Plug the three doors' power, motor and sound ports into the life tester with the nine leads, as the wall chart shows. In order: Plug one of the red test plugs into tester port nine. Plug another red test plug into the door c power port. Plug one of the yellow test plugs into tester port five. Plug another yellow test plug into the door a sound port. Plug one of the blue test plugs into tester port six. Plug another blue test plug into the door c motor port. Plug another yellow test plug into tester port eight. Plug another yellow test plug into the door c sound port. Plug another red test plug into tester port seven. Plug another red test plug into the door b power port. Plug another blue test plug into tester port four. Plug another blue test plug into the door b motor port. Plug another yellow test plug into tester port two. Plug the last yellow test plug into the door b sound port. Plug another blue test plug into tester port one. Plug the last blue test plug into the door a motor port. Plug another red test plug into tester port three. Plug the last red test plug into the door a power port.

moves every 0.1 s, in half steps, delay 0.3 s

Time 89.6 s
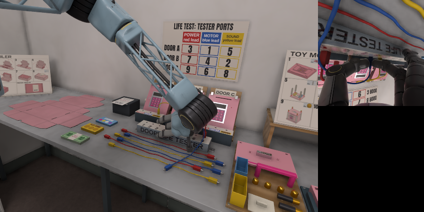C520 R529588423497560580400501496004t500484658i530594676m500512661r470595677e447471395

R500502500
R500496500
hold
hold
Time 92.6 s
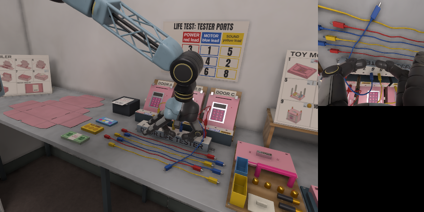C520 R524585399500598519405494531021t500477658i530622659m500521660r470624657e423461397

R493510475468514517500
R495510476469514519500
R495510476470514520500
R498510474469514521500
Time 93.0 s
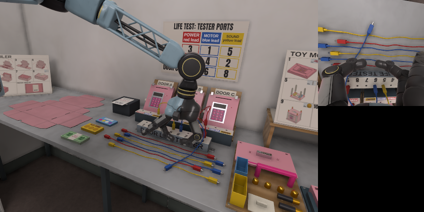C520 R522586393489599495410492543021t500477658i530622659m500521660r470624657e426468398

R495510474470514523500
R495510474473514523500
R497510472473514523500
R495510474474512525500
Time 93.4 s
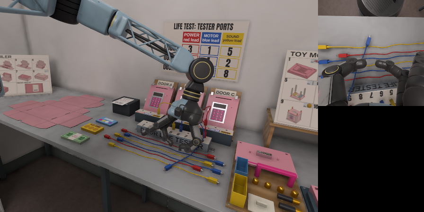C520 R520588387474593475416491554021t500477658i530622659m500521660r470624657e435477398

R496510475477512525500e559552485
R496510475478512524500e555548483
R497508482483508518500
R497504490490506513500
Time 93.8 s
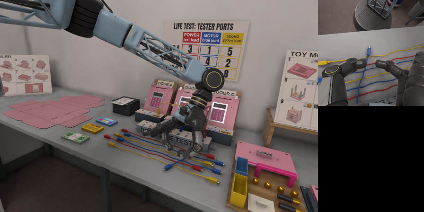C520 R518590381456581461424489564021t500477658i530622659m500521660r470624657e447486395

hold
R500502497
hold
hold
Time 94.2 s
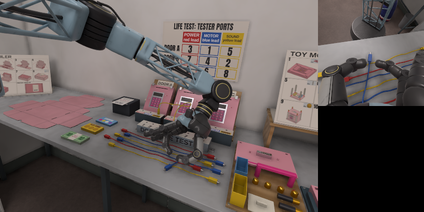C520 R517591378445571456429488569021t500477658i530622659m500521660r470624657e453491393

R496510495500502500500
R490520490500504500500
R486530488501506502500
R487530490
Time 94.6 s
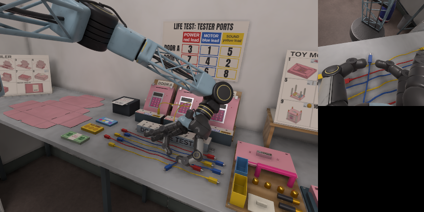C520 R517592378444570456429487570021t500477658i530622659m500521660r470624657e453492393

R492524493502502499500
R497514500
R498506501
hold
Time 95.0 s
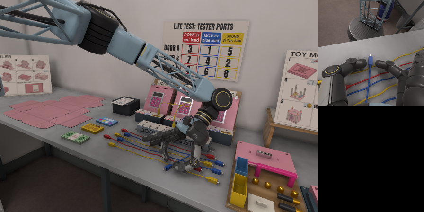C520 R515598375442570458432487572021t500477658i530622659m500521660r470624657e453494393

hold
R500504500498500501500t500503500i500503498m500496500
Rt500505500m500495500
R500504500500500503500m500495500
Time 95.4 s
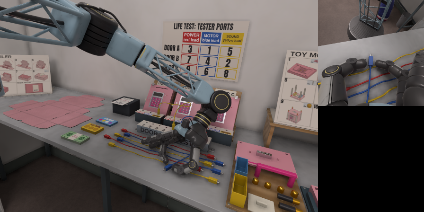C520 R515599376443571459432487572020t500477658i530622659m500521660r470624657e453494393

Rm500495500
Rt500503501m500495500
Rm500495500
Rt500500499i500499501m500495497
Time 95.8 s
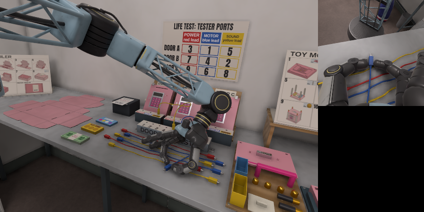C520 R515599375442570458432487572011t500481657i530624657m500515660r470624657e454495392

R497500500t500506496i500494505m500487491r500494505
R499488498t500511492i500493506m500479485r500493506
R500474497t500512493i500492506m500480487r500492506
R504464495t500510496i500492506m500484492r500492506
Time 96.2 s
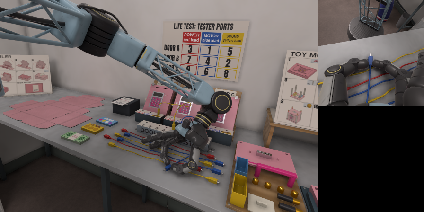C520 R515599375442570458432487572007t500482657i530623658m500512660r470623658e454495393

R505466496t500506498i500492506m500490496r500492506
R503478498i500492505r500492505
Rt500506497i500492505r500492505
Ri500492505m500490494r500492505
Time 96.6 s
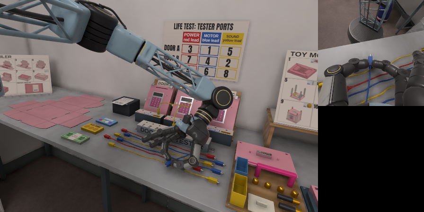C520 R515593375442570458432487572005t500483657i530613666m500512660r470613666e453491393

Ri500492505r500492505
R500498500i500492504r500492504
R505486496503498498500i500493504r500493503
R512470489508496491500i500494503r500494503
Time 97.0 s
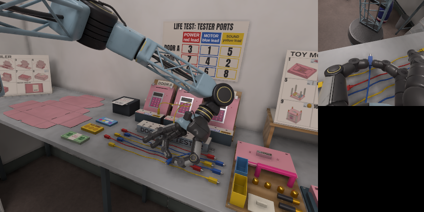C520 R515592375442570458432487572006t500483657i530603672m500512660r470603672e453490393

R522446483514494485500
R531424481519490478500t500507496m500489494
R538410484523488475500t500509495m500486492e456416508
R542406489525488473500t500510494m500484490e458418504
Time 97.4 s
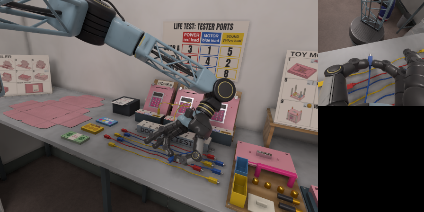C520 R518586373447575461429487570006t500483657i530596676m500512660r470596676e450484394

R544406499525488473500i500499500m500485491r500499500
R547406509525488476500t500508496i500498500m500487493r500498500
R549410521526488478500t500508495i500499500r500499500
R550414530527486477500t500506497m500490495
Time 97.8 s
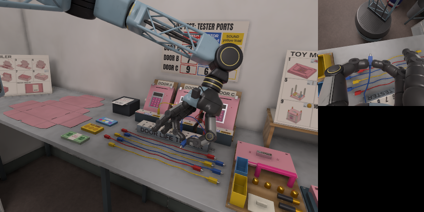C520 R527566371466590473422489561005t500483657i530594677m500512660r470594677e442465395

R546418538527486477500t500507496m500489494
R545422546529486478500i500501500r500501500e485434484
R545430553530488480500t500508495m500486492e492442483
R546436561533488480500t500507496m500489494e498446481
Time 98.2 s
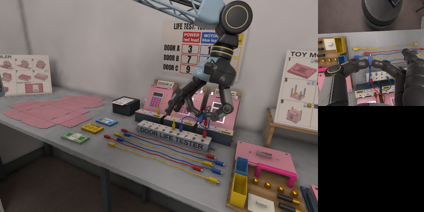C520 R538548378483598489414491551005t500483657i530593677m500512660r470593677e439448392

R544442567533486480500t500508495m500486492
R541450574534486482500t500510494m500484490
R539462581534486485500t500511493m500482489
R538472584534486485500t500513492m500480487
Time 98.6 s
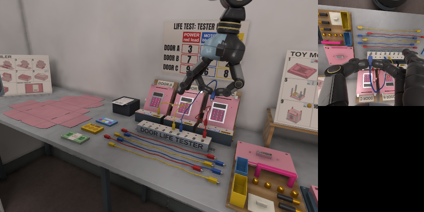C520 R548534391498599511409494540005t500483657i530594676m500512660r470594677e438436388

R536486588534486485500t500514491m500478485
R536504588535488486500e530500493
R539528578538486487500t500516491m500476485e542514496
R538550564539486488500e552524496
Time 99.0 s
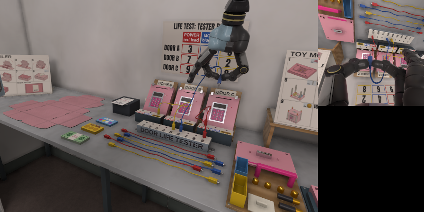C520 R557527409506594534404496529005t500483657i530594677m500511660r470594677e442430385

R531572544537486489500e560536497
R526590528536486491500e566548498
R518602514531488491500e564558499
R511608504526490495500e558568501
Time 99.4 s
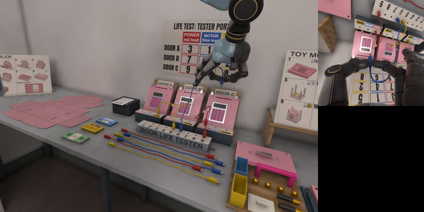C520 R565537424508582557402497518005t500484657i530594677m500512660r470594677e452435384

R503608500516494498500
R503604500509498498500
R500596500
R499584498
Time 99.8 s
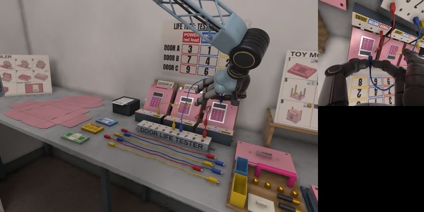C520 R567558427506570571401499510005t500484657i530594677m500512660r470594677e464449384

R499562498e514546505
R499540498e506536505
R499518498t500514491m500478486e504518502
R499508498t500511494i500497501m500483491r500497501
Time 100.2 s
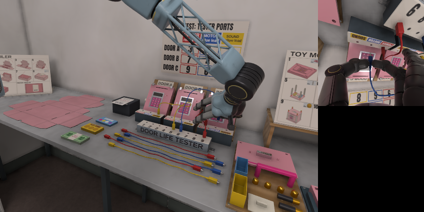C520 R568576427506569572400499510005t500484657i530594677m500512660r470594677e469460385

Rt500507496i500496501m500488494r500496501
Ri500498501r500498501
Ri500501500m500489494r500501500
Ri500502499r500502499
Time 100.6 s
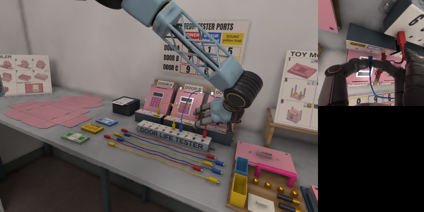C520 R567578426506569572400499510005t500484657i530592677m500512660r470592677e469462385

hold
R498504507502500499500
R497508512503500500500
R498514511503500500500
